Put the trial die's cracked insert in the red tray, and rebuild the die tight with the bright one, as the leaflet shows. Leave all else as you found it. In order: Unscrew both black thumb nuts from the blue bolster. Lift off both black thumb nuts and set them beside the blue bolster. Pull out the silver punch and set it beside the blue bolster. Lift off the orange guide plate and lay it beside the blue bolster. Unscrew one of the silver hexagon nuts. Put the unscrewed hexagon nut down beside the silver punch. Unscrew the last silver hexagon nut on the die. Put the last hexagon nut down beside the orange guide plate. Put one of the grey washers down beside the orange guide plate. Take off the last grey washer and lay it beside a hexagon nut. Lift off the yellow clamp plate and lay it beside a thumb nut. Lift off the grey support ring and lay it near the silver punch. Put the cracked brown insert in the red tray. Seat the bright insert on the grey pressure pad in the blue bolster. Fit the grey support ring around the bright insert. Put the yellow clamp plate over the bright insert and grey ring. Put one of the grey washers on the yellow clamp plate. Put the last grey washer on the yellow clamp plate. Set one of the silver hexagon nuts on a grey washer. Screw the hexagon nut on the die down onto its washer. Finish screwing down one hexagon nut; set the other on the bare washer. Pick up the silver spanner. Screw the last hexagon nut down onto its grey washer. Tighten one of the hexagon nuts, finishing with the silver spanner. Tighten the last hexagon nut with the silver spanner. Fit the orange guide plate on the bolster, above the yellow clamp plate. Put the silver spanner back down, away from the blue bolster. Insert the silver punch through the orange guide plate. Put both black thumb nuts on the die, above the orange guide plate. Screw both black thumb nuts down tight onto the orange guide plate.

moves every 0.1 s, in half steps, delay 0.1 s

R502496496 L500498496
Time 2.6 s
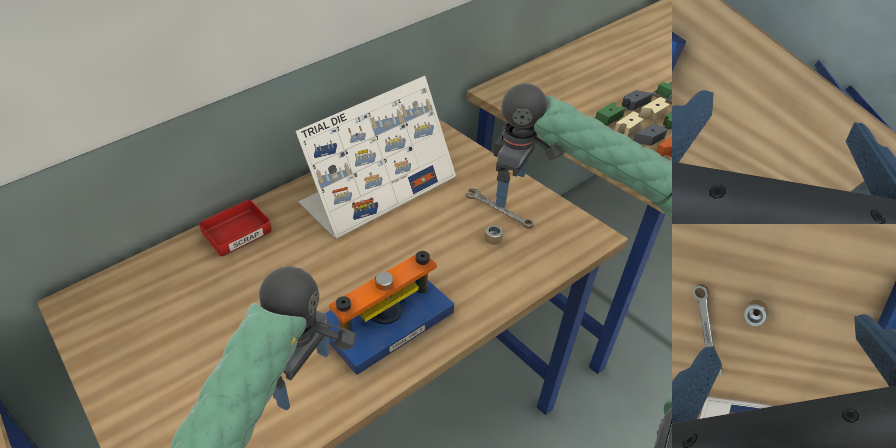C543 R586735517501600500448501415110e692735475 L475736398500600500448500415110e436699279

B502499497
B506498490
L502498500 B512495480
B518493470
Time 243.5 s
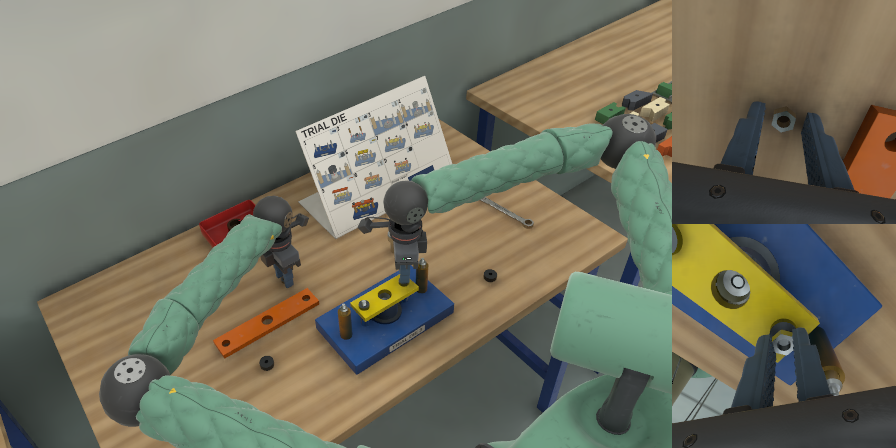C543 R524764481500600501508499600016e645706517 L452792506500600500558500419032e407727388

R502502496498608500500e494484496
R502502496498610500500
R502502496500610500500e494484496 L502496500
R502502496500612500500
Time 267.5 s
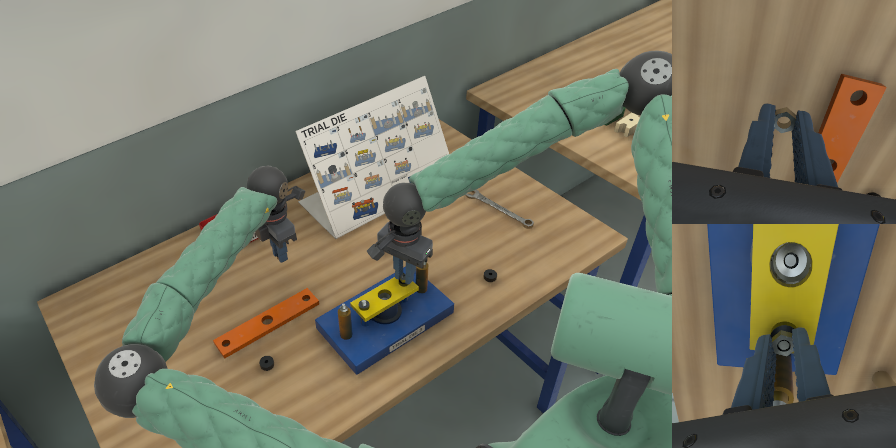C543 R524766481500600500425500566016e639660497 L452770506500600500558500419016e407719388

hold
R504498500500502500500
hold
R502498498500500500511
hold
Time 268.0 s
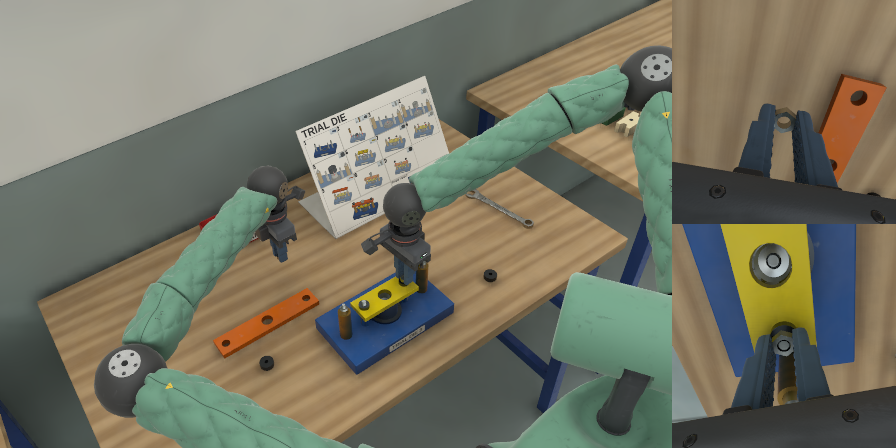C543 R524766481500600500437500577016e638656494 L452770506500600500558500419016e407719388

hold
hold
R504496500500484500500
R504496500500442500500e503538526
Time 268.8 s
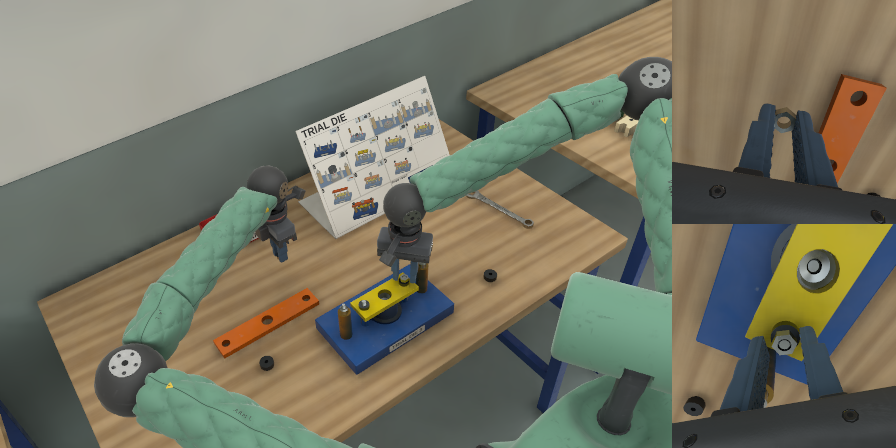C543 R524766481500600500401500514027e641664500 L452770506500600500558500419016e407719388

R502498498500388500500
R502498498500388500500e501554528
R502498498500392500500
R502498498500390500500e497548522
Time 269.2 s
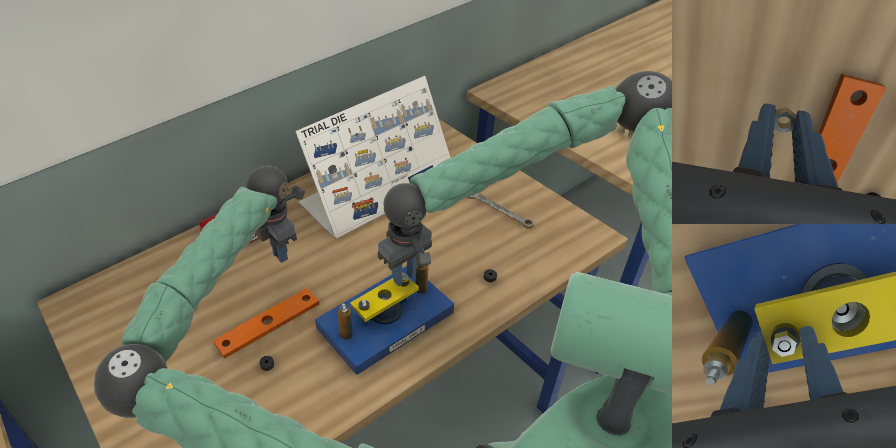C543 R524766481500600500424500435027e643675506 L452770506500600500558500419016e407719388

R502498498500390500500
R502496498500392500500e497542518
R502498500500392498500
R502498498500394500500e497544518
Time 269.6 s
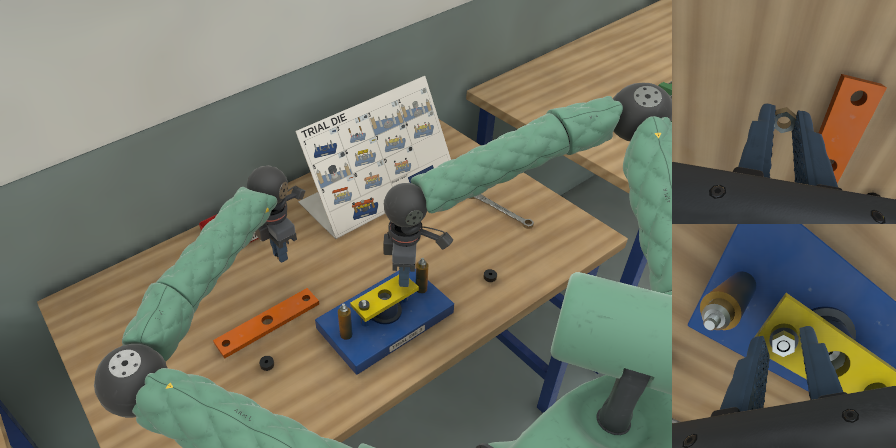C543 R524766481500600500497500400027e644683509 L452770506500600500558500419016e407719388

R502498498500392500500
R502498500500392500500e495540514
R502498498500392500500
R502496498500390500500e495540514
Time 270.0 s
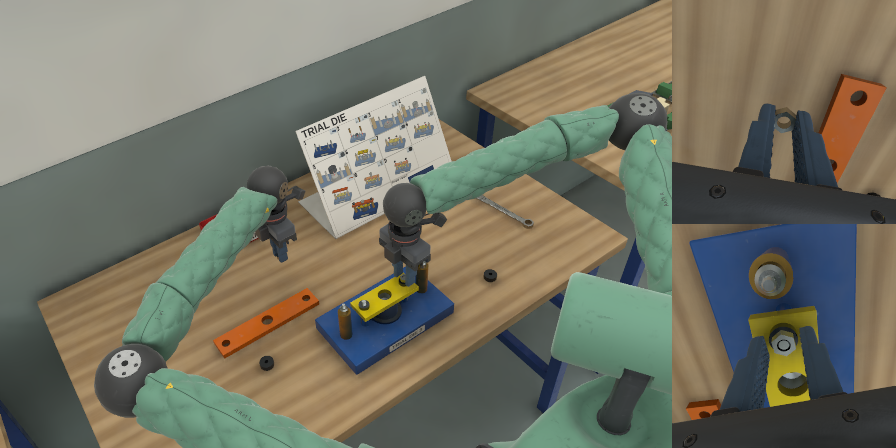C543 R524766481500600500572500431027e645691512 L452770506500600500558500419016e407719388

R502498498500392500500e495534512
R502498500500390500500
R504500500500392500500e496536510
R502498498500394500500
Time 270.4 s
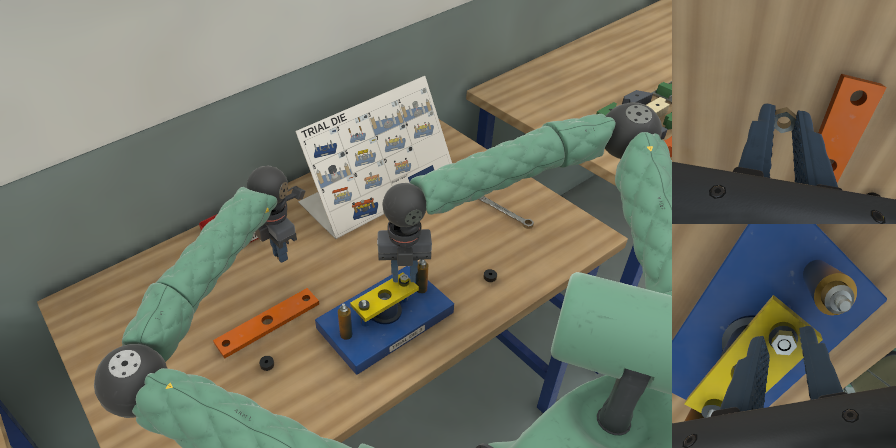C543 R524766481500600500600500506027e645698515 L452770506500600500558500419016e407719388

R502496498500392500500e496534510
R502496498500392502500
R502498498500390502500e496532508
R502500498500408500473
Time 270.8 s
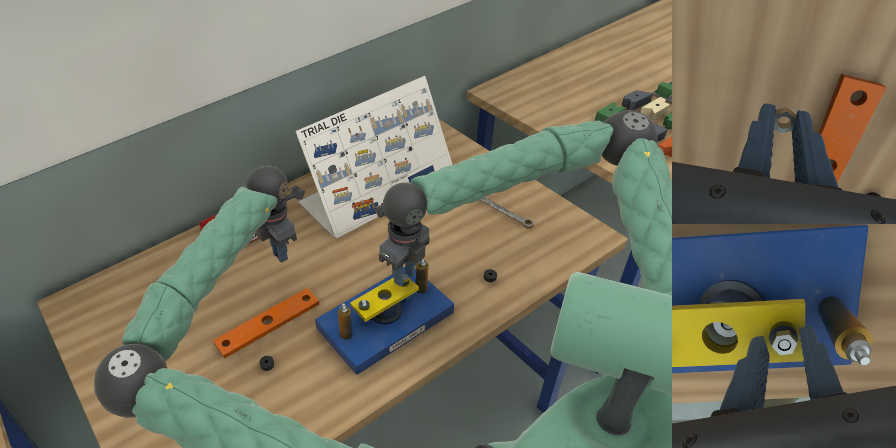C543 R524766481500600500563500578027e645703516 L452770506500600500558500419016e407719388

R502496498500452500500
hold
hold
hold
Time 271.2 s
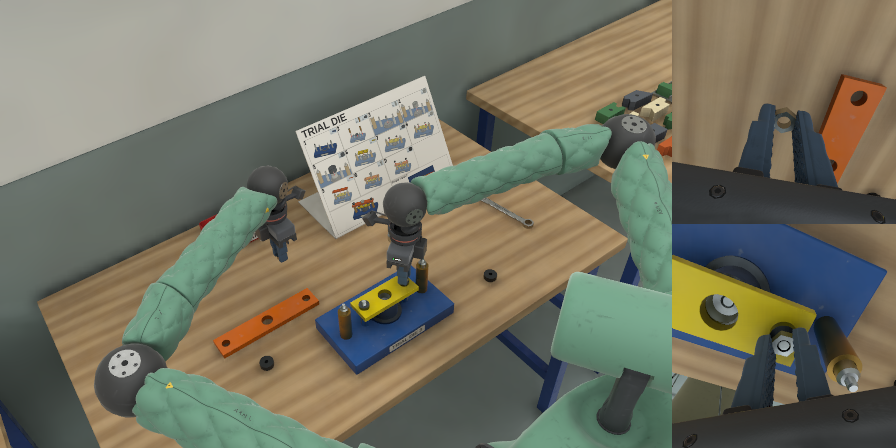C543 R524766481500600500535500594016e645706517 L452770506500600500558500419016e407719388

hold
R502498498500518500500
R502498498500560500500e496490498
R502498498500594500500
R502498498500608500500
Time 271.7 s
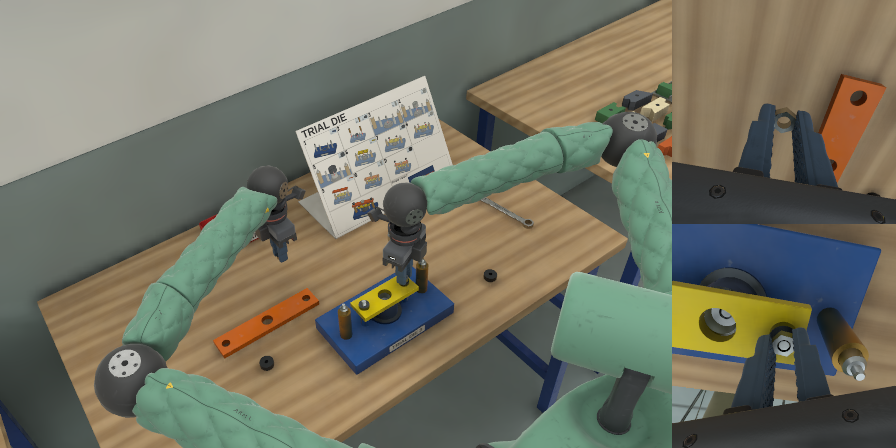C543 R524766481500600500561500579016e645704516 L452770506500600500558500419016e407719388

R502498498500610500500e494482496
R502498498500610500500
R502498498500608500500e494478494
R502498498500610500500
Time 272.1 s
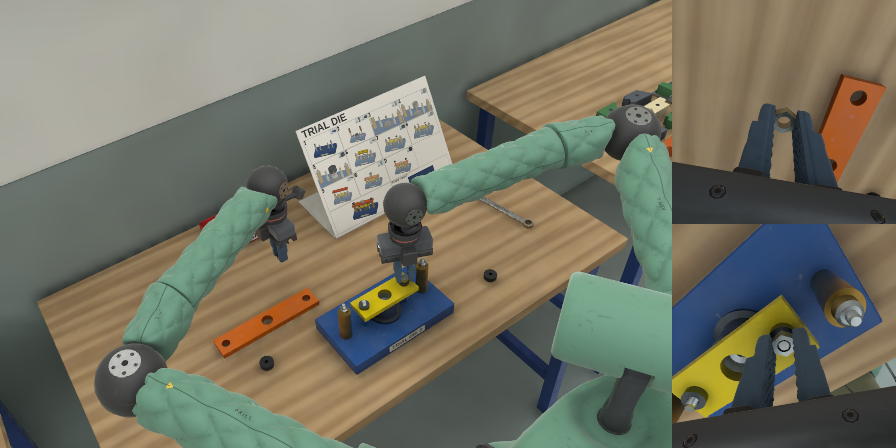C543 R524766481500600500600500507016e645699515 L452770506500600500558500419016e407719388

R502498498500606500500e492480494
R502498498500608500500
R502498498500608500500e492480494
R502498498500610500500
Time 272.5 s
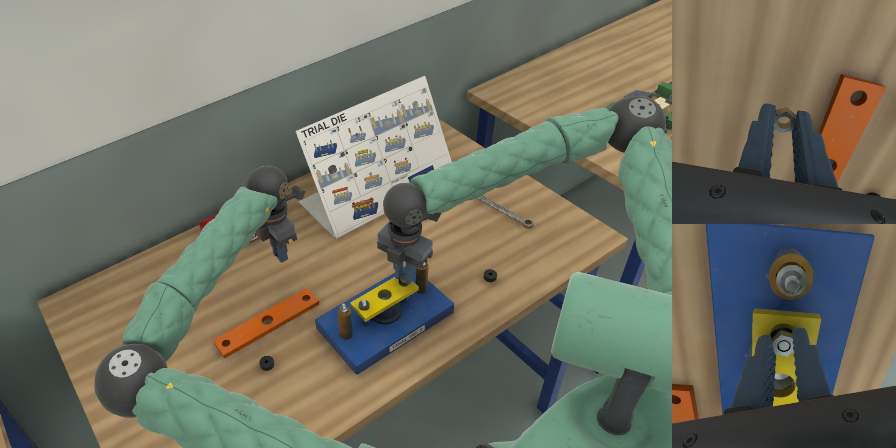C543 R524766481500600500573500432016e645693513 L452770506500600500558500419016e407719388

R502498498500610500500e492476492
R502498498500606500500
R502498498500608500500e490476492
R502498498500610500500
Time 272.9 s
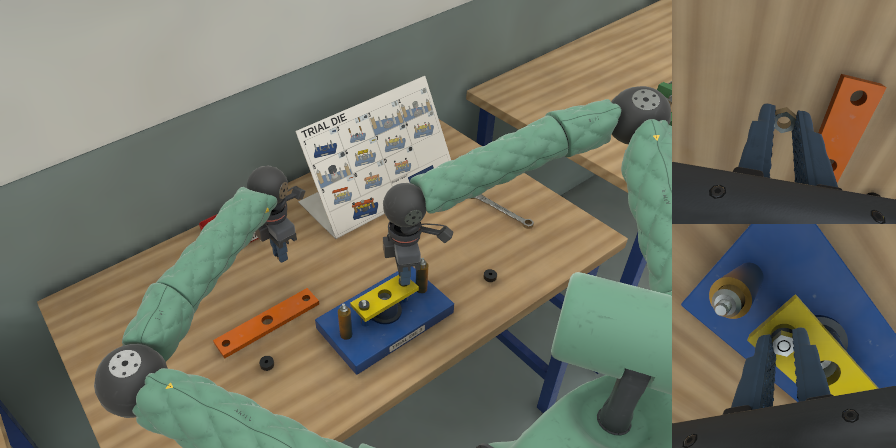C543 R524766481500600500499500400016e644686511 L452770506500600500558500419016e407719388

R502498498502608500500e489470487
R502498498502610500500
R502498498500608500500e489468485
R502498498500612502500
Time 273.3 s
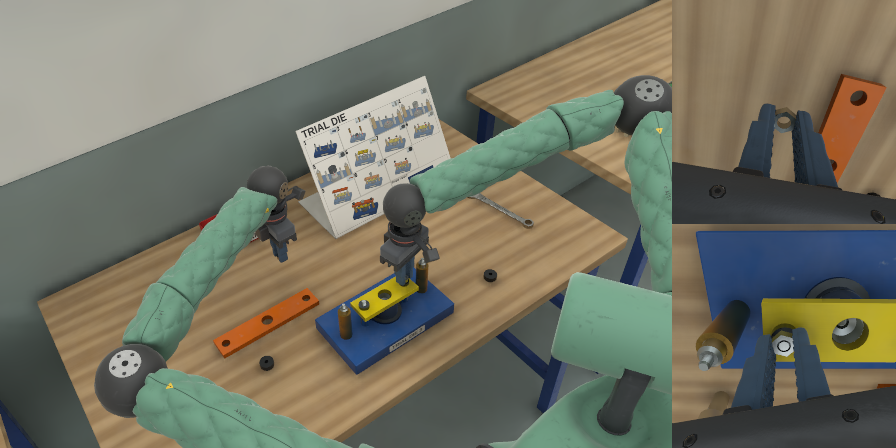C543 R524766481500600500426500433016e643678507 L452770506500600500558500419016e407719388

R502498498500612502500e487468483
R502498498500612500500
R502498498500616500500e481462479
R504498500500614500500
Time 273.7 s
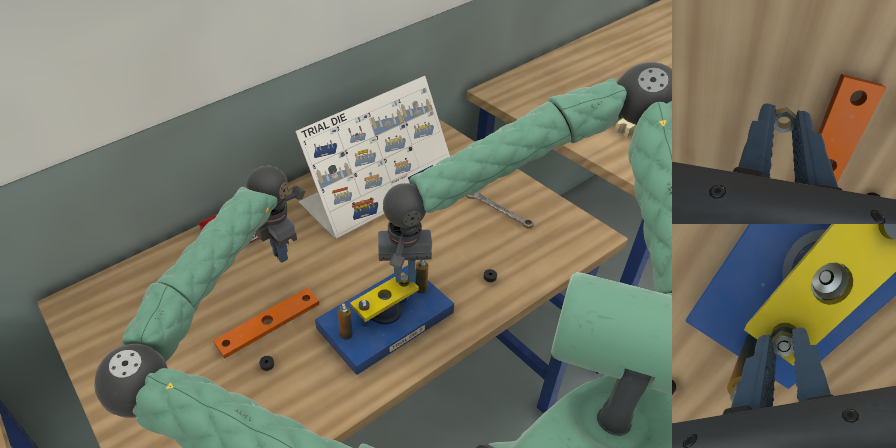C543 R524766481500600500401500513016e641668502 L452770506500600500558500419016e407719388

R504498500500614500500e477458473
R504498500502592500500
R504498500502544500500
R504498500500512500500
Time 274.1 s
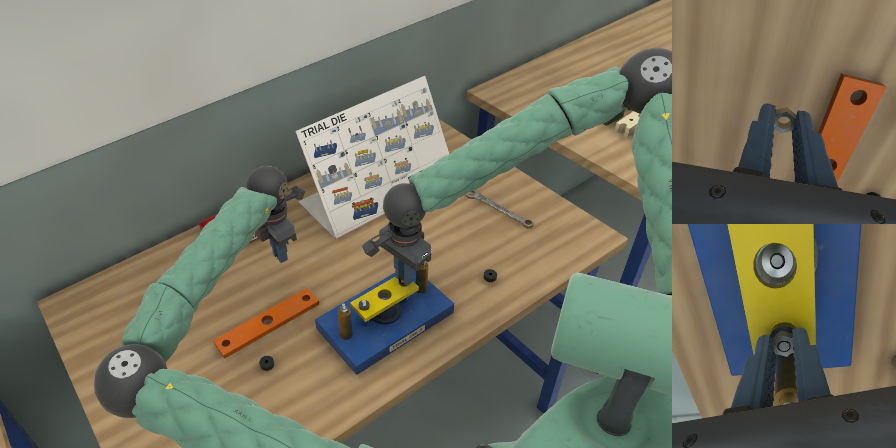C543 R524766481500600500435500576016e638658495 L452770506500600500558500419016e407719388

hold
hold
R504498498500500500500
hold
hold
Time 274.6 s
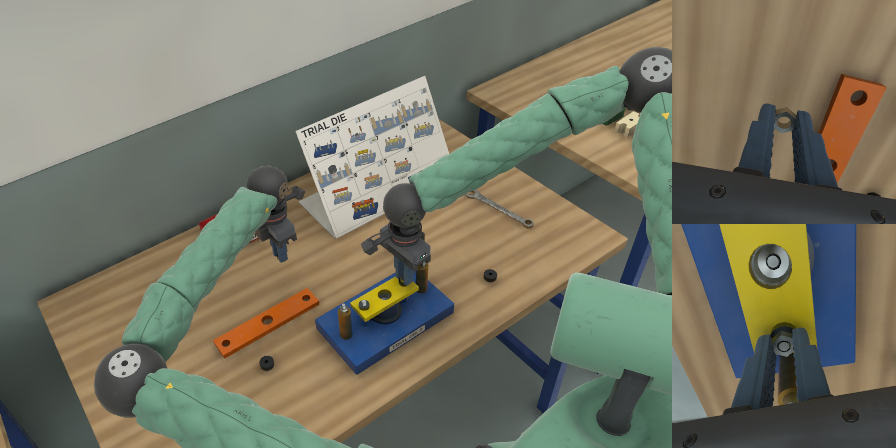C543 R524766481500600500437500578016e638657495 L452770506500600500558500419016e407719388

hold
R504498498500498500511
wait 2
R502496500
R502496500500486500500
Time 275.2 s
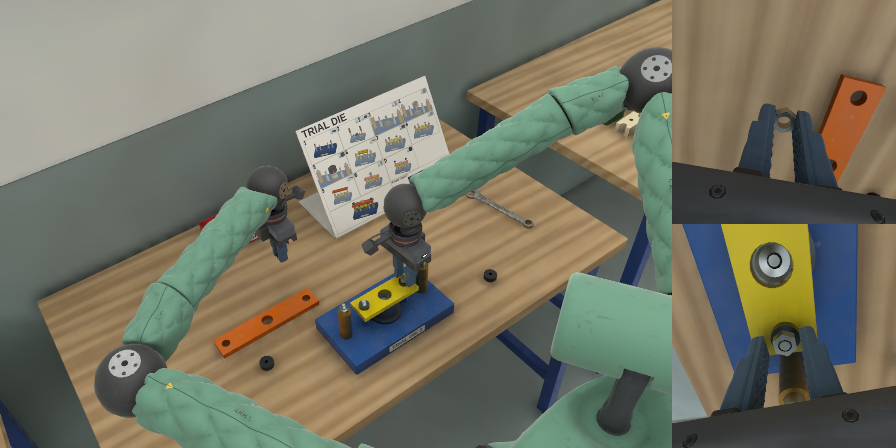C543 R525766481500600500437500578027e638657495 L452770506500600500558500419016e407719388

R502498498500444500500
R502498498500406500500e505552534
R502498500500390500500
R502496500500386500500e505558534
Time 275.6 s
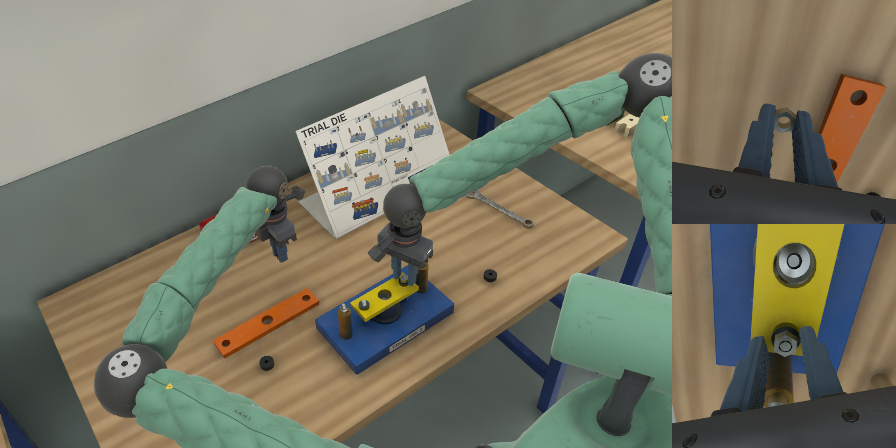C543 R524766481500600500412500548027e640662499 L452770506500600500558500419016e407719388

R502498498500386500500
R502498498500386500500e503556530
R502498498500390500500
R502496498500392500500e499548524
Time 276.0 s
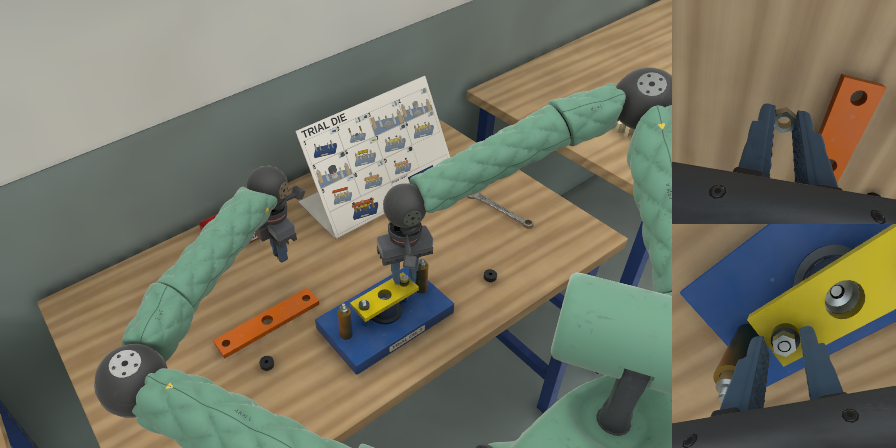C543 R524766481500600500407500463027e642673505 L452770506500600500558500419016e407719388

R502498500500392500500
R502498498500390500500e499544520
R502498498500392500500
R502498498500394500500e497544518
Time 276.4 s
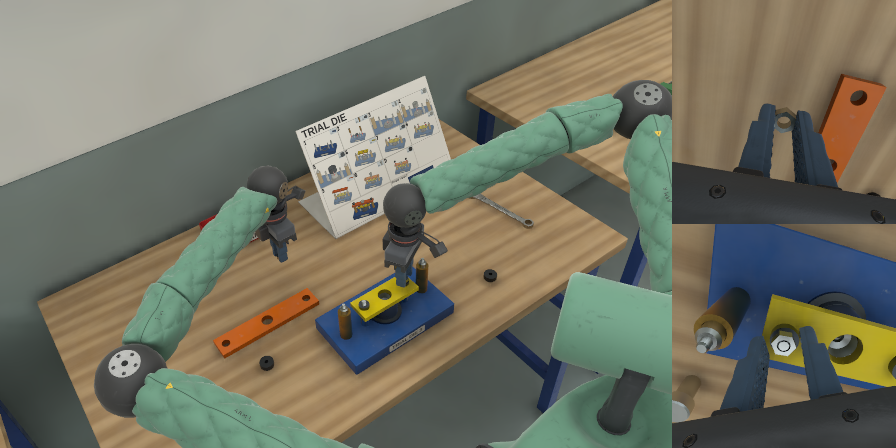C543 R524766481500600500465500406027e644682509 L452770506500600500558500419016e407719388

R502498498500394500500
R502498498500392500500e495540516
R504498500500392500500
R502498500500390500500e493536512
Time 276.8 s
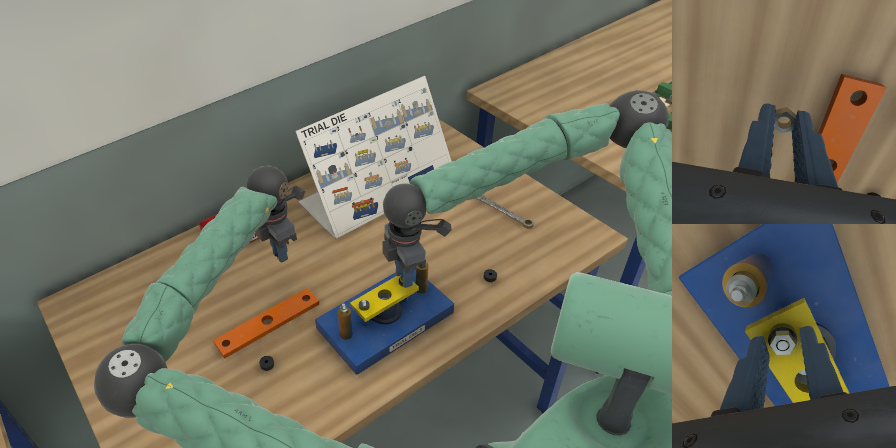C543 R524766481500600500545500411027e644690512 L452770506500600500558500419016e407719388

R502498498500394500500
R502496498500392500500e495538512
R502498500500390500500
R502498498500392500500e494534510
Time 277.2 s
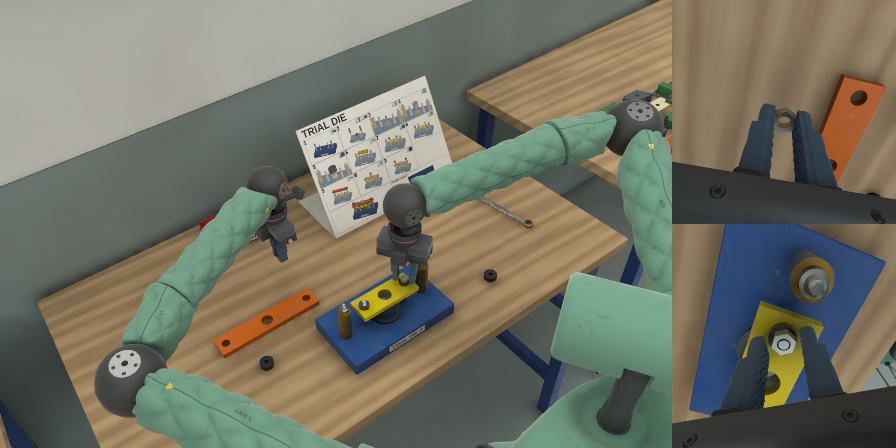C543 R524766481500600500596500473027e645696514 L452770506500600500558500419016e407719388

R502498498500390500500
R502498498500392502500e498530508
R502498498500392502500
R504496498502390500500
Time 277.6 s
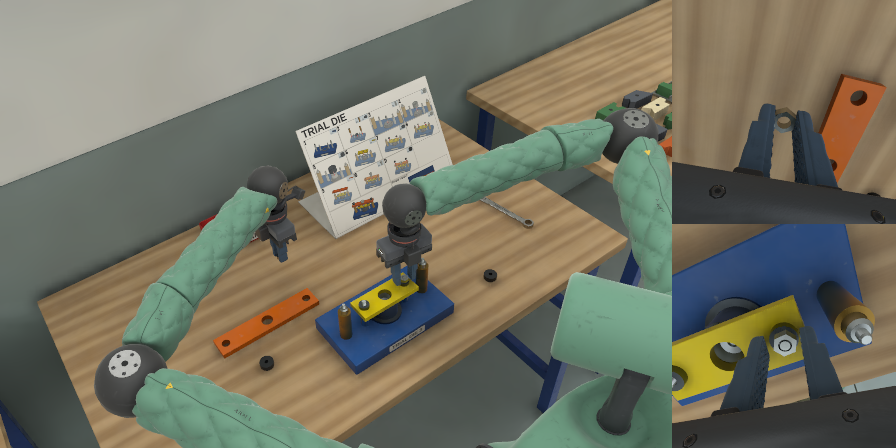C543 R524766481500600500585500553027e645702516 L452770506500600500558500419016e407719388

R504498498500404500473e496532508
R502498500500446500500
R502498500500484500500
hold
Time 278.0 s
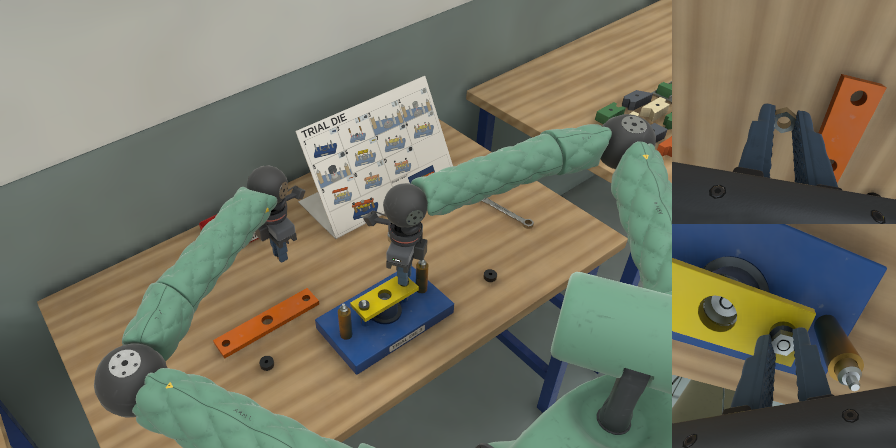C543 R525766481500600500536500593016e645706517 L452770506500600500558500419016e407719388

R500496498500514500500
R500498498500556500500
R500498498500592502500e496484496
R502498498500608502500
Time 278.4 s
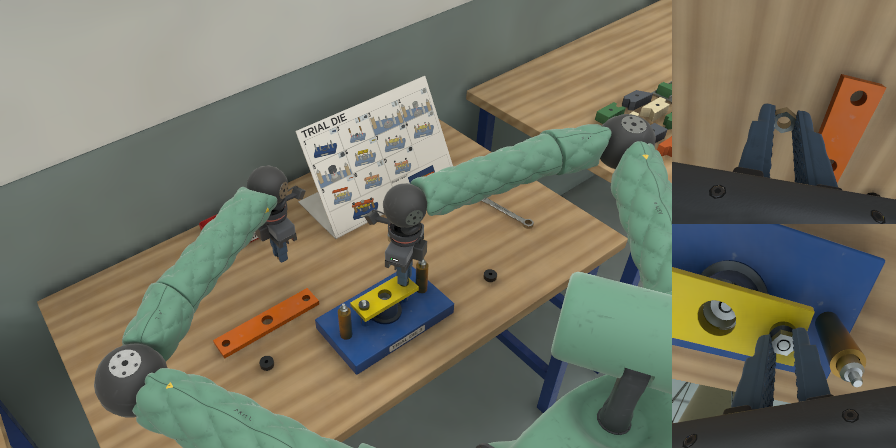C543 R525766481500600500551500586016e644706517 L452770506500600500558500419016e407719388

R502498498500610500500e496482496
R502498498500608500500
R502498498500608500500e494484496
R502498500500608500500
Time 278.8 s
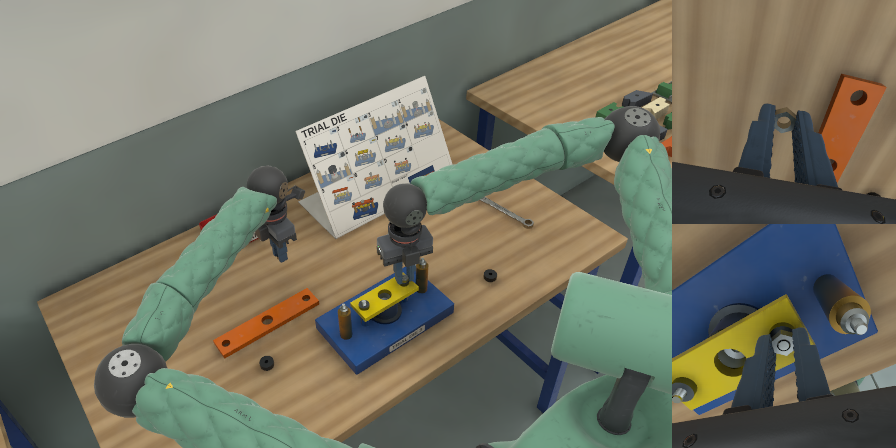C543 R524766481500600500598500521016e645700515 L452770506500600500558500419016e407719388

R502498500500608500500e494478494
R502498500502606500500
R502498498502608500500e492478494
R502498498500608500500
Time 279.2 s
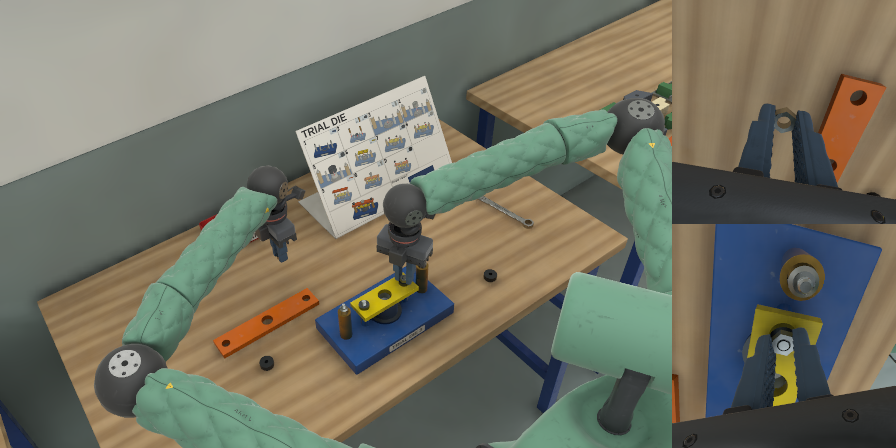C543 R524766481500600500582500443016e645694513 L452770506500600500558500419016e407719388

R504498498500608500500e494476492
R504498498500610500500
R504498498500608500500e492474490
R504498498500608500500
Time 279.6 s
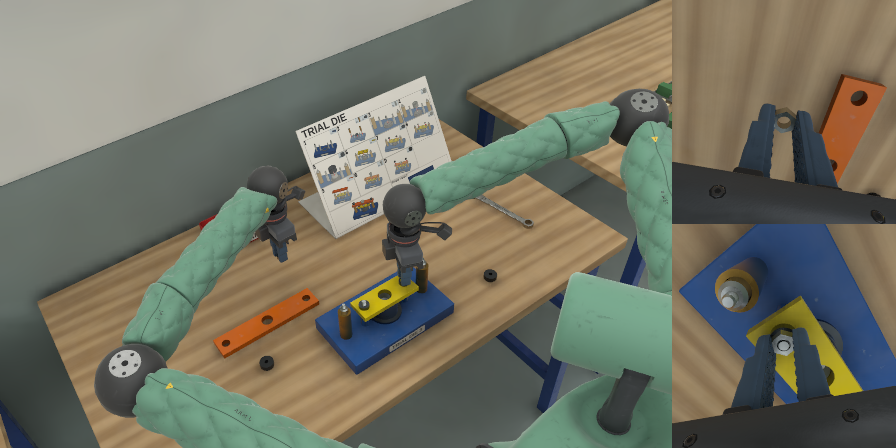C543 R524766481500600500513500401016e644687511 L452770506500600500558500419016e407719388

R504498498500608500500e490474490
R504498498500606500500
R504498498500606500500e487470487
R504498498500606500500
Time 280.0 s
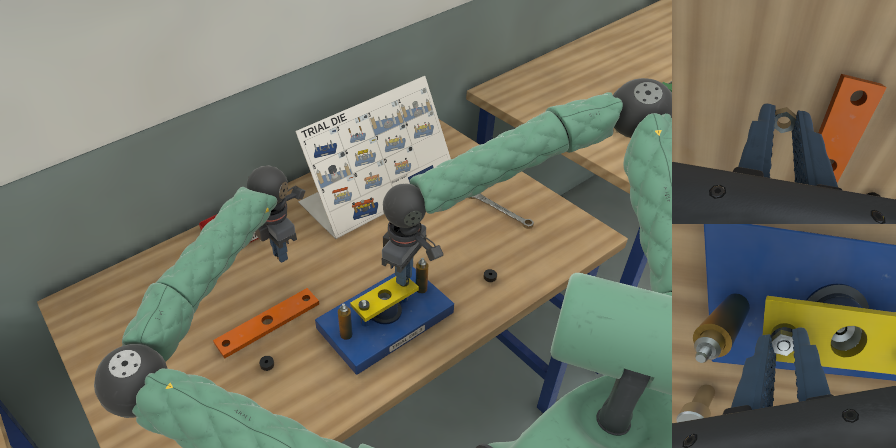C543 R524766481500600500435500424016e643679508 L452770506500600500558500419016e407719388

R504498498500608500500e485468483
R504498498500610500500
R504498498500608500500e483464481
R504498498500606500500
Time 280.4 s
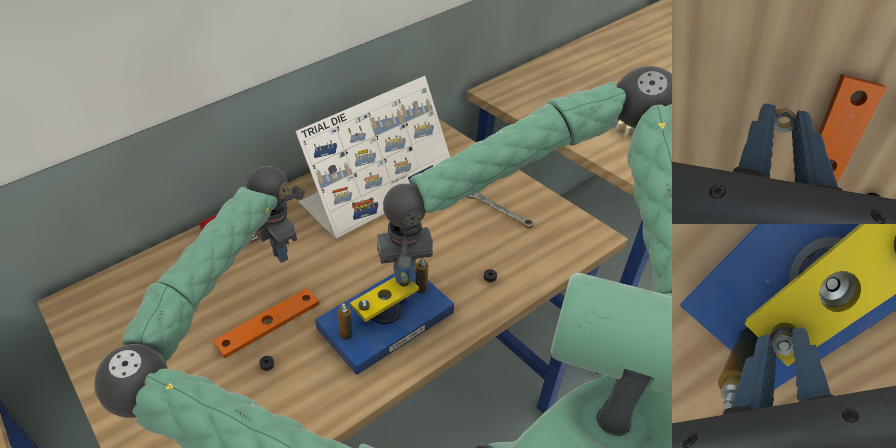C543 R524766481500600500400500496016e642670503 L452770506500600500558500419016e407719388

R502498498500596500500
R502498498502552500500
hold
hold
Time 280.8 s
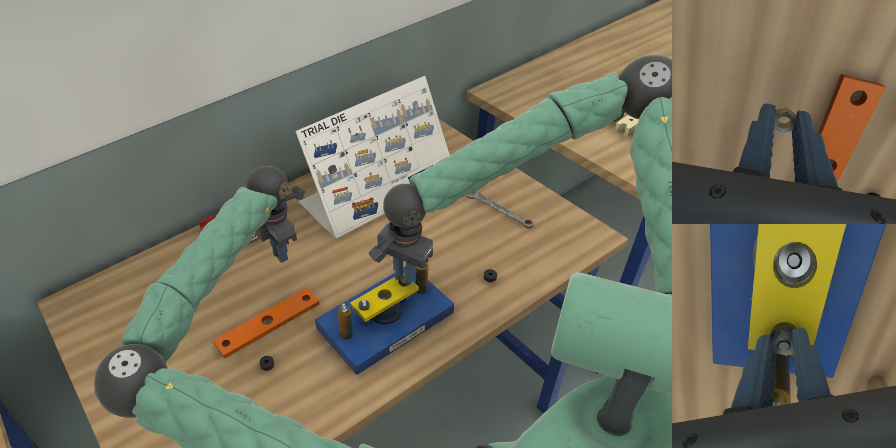C543 R524767481500600500417500556016e640663499 L452770506500600500558500419016e407719388

R502498498500500500516
Re492506504
hold
hold
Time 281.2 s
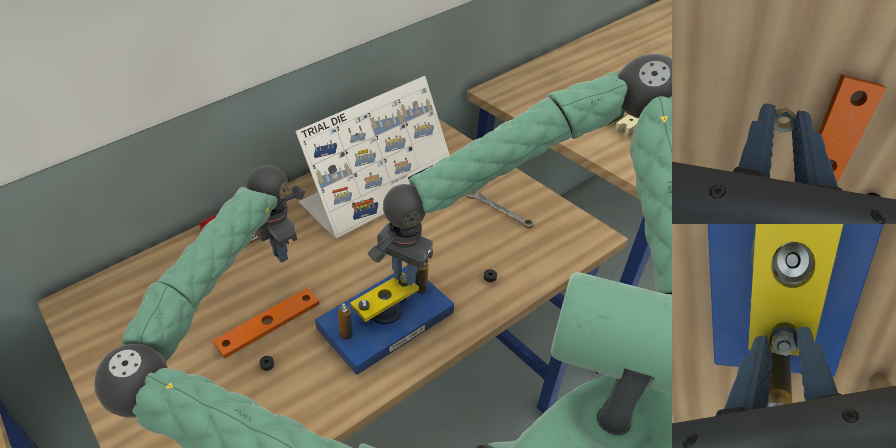C543 R524767481500600500417500556031e639662498 L452770506500600500558500419016e407719388

hold
R504480500 L514490491500482500500
R504460500500500500508 L529482477500456502500
R512446507500494500500 L544474466502436502500
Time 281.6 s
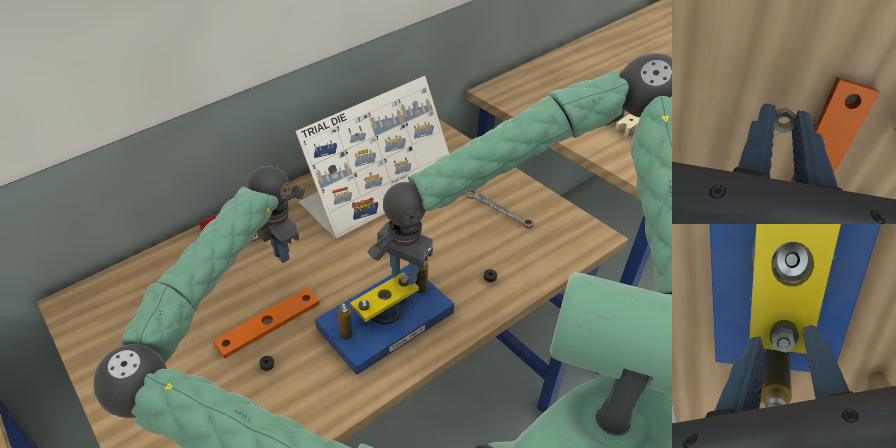C543 R524764481500600500417500556040e640661498 L454770505500600500566500425016e407719387

R521438515500486502500e532500499 L552468456500418500500
R535448530500480500500e544508504 L556466454500412498500
R552470548500474500500e558526513 L558466455500408500500e502478496
R563490559498470500500e567540517 L556468454498408500500e502476496
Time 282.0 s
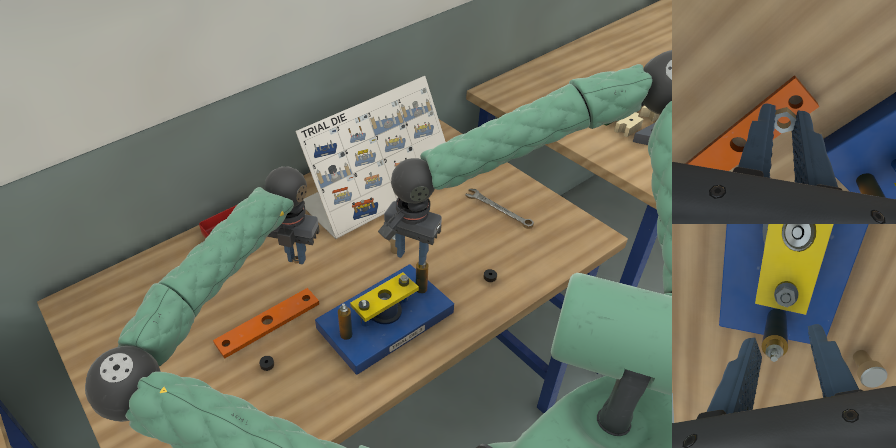C543 R530753486500600500411500546040e649660497 L465763495500600501597500477016e406715384

R569498563500468500500e567542517 L558468455498408498500e502476496
R565500561500470500500e561542515 L556470454500410500500e502478496
R565500561500470498500e560542511 L554470450500410500500e504478498
R567504563502470498500e560544509 L556472450500408500500e506476498
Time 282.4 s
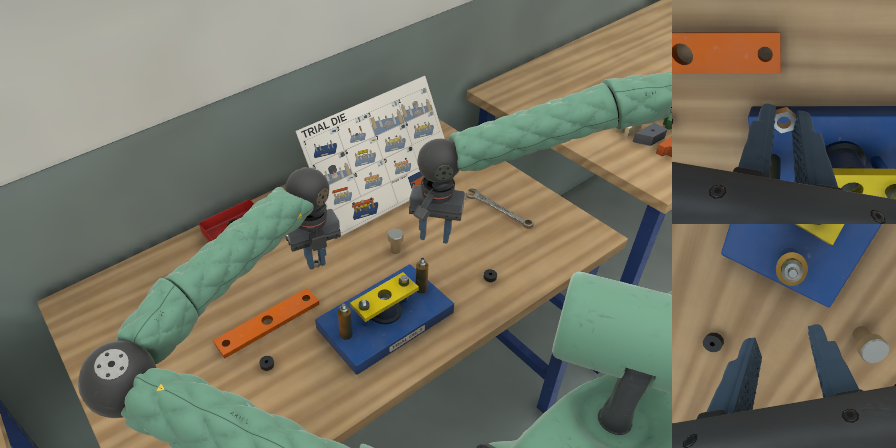C543 R544753500500600499403500524040e665667499 L477757485500600501589500546016e406708381

R565506561502470500500e556544508 L558476451500408498500e506476502
R565510561500470500500e554544506 L560478451498408498500e508474504
R565514561500470500500e550544504 L558484451498410498500e510474504
R567516565500468500500e550546502 L560490449500408500500e510474506
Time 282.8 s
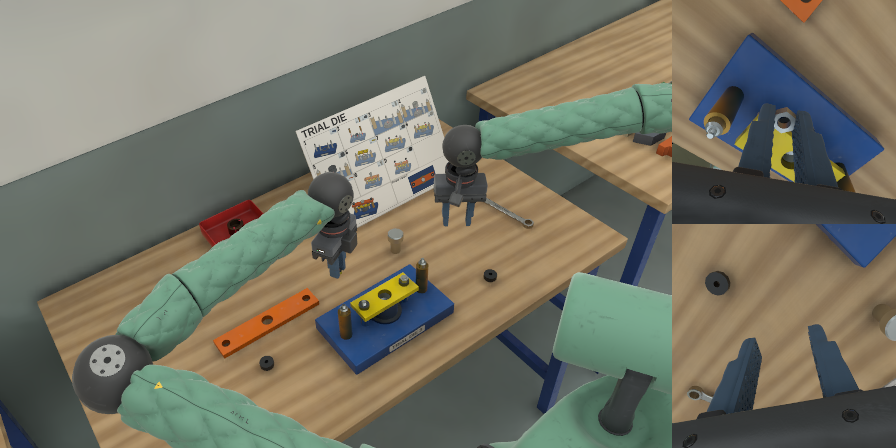C543 R559755514500600500400500501040e681676499 L490753475500600500539500592016e407702379

R567518565500466500500e548544502 L556494452500412500500e510476508
R569520565502466498500e546544502 L544498462498430500500e510482508
R571522567502466498500e544546500 L531498471498450498500
R571524567500466500500e540542498 L517498485500476498500
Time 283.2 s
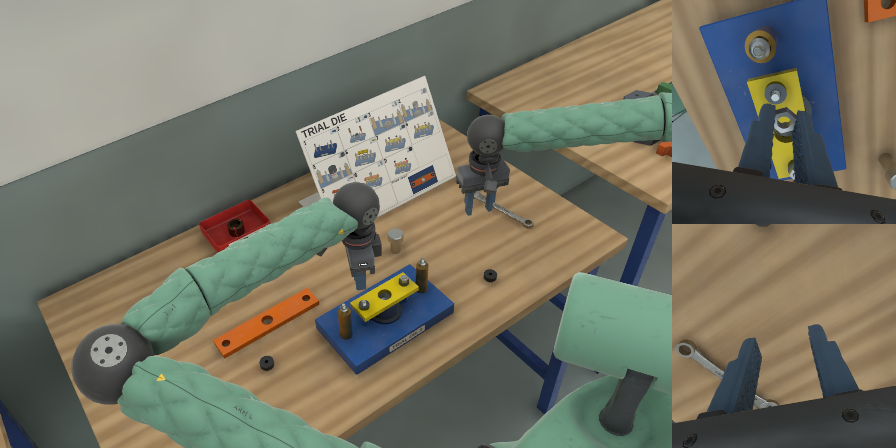C543 R574760529500600500403500475040e694685498 L501752465500600500481500598016e409695379

R571524567500466500500e536542498
R571522567502464500500e532536495 L498498498500500500500
R571520569502464500500
R565518563502468498500
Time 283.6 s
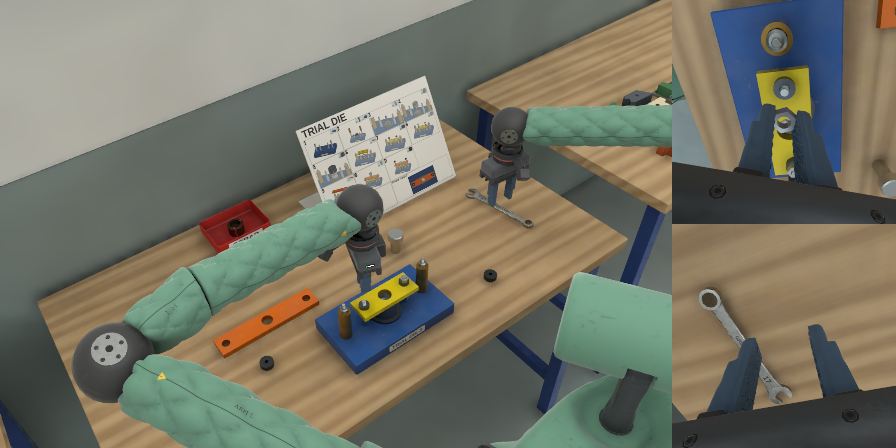C543 R590766545499600500414499450040e705694496 L502752465500600500474500597016e409694379

R560520555502470498500
R544512540500478500500e506518502
R529506527500486500500
R511500513502492498500
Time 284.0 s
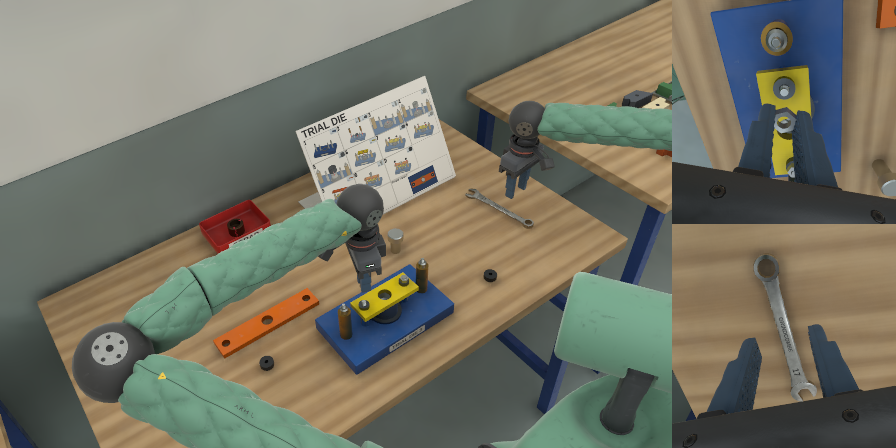C543 R602770556499600499425499434040e711700494 L502752465500600500474500597016e409694379

hold
hold
hold
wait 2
L498498496
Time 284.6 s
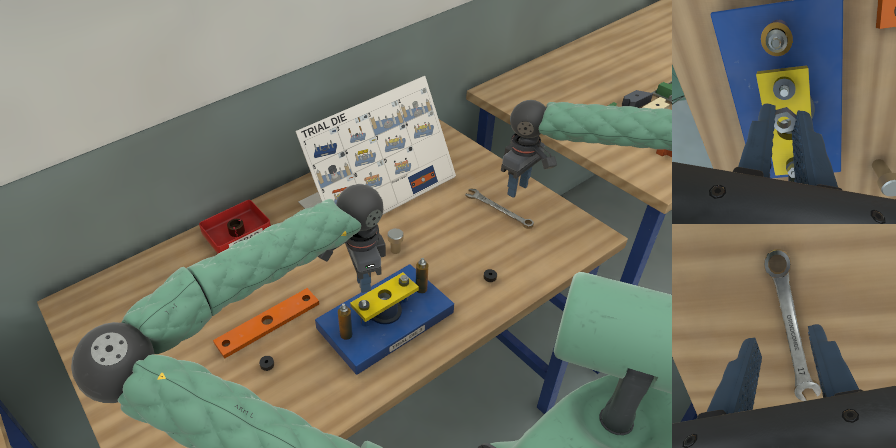C543 R603771557500600500427500432040e712700494 L502752465500600500474500597016e409694379

R498496496 L496498496
hold
hold
R500500498 L500502496500498500500
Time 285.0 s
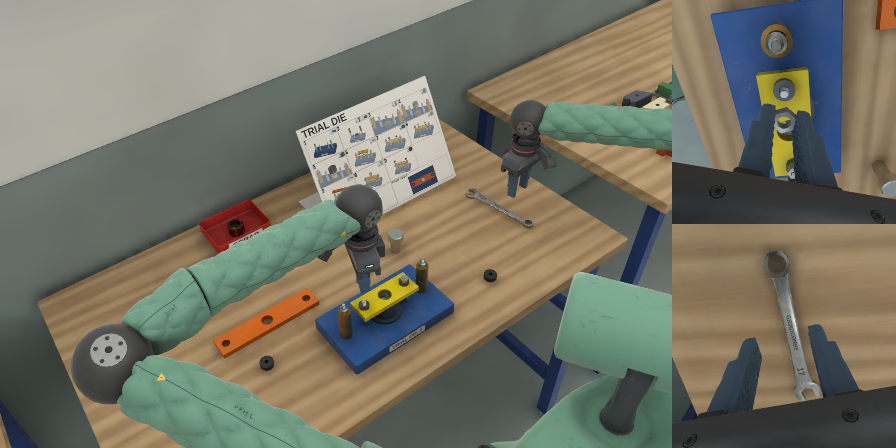C543 R603771557500600500427500432040e712700494 L501752464500600500474500597016e409694378

R500514494 L500520496500492500500
R502532490 L498540498500488500500
R503552488 L498548498500490500500
R503564488e491520512 L498542498502492500500
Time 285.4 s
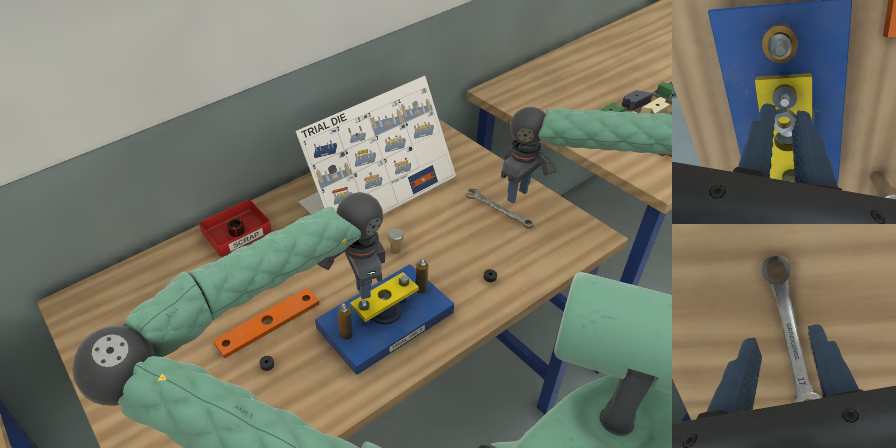C543 R603776556500600500427500432040e712702494 L501758464500600500469500595016e409696379

R502562492e489518512 L498530496
R500548496500500502500e487520513 L498518496500506500500
R500536496e485516513 L500508496500546500500
R500522498 L500500498500586500500
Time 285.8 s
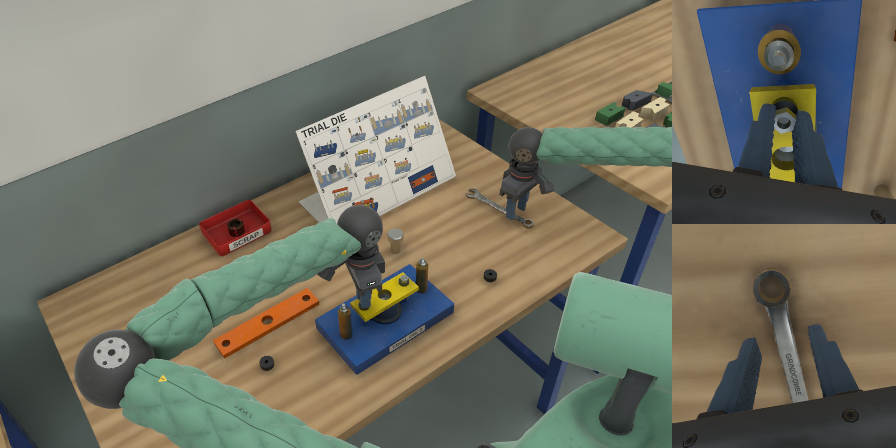C543 R604790555500600500427499432040e712706495 L501765464500600500473500596016e408700380

R498508496 L500500498500604500500e497524512
R498500498500500500460 L500500498500608500500
L500500498500612500500
L500498498500608500500e500522510
